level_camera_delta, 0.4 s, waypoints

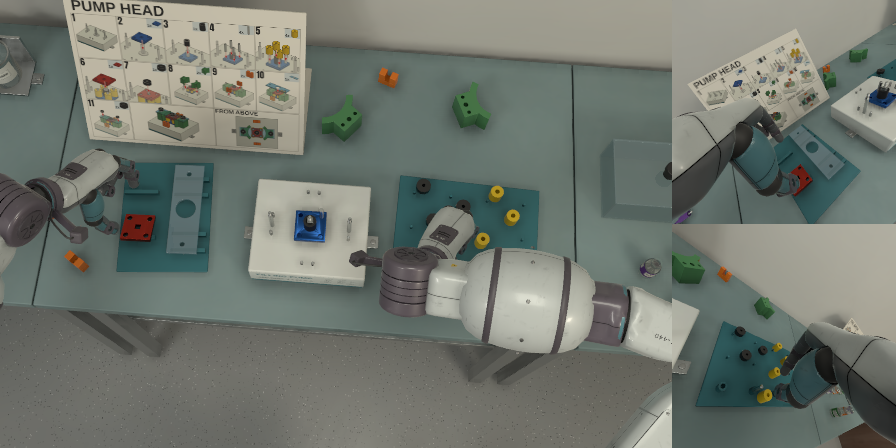R 214 1322 392, 27 96 -2, 50 -13 85, 7, tips 21 39 153, 24 78 155, 9 54 93. L -355 1278 464, 20 98 -6, -32 0 -95, 43, tips 21 -15 153, 21 -101 154, 8 -55 93. Base. Camera 1437, 1 95 32, 100 -1 0

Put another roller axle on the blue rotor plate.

R519506494499510499499t501499500i500499500m500500500 L500499500500500500501t500500500i500500500m500500500 B500500500
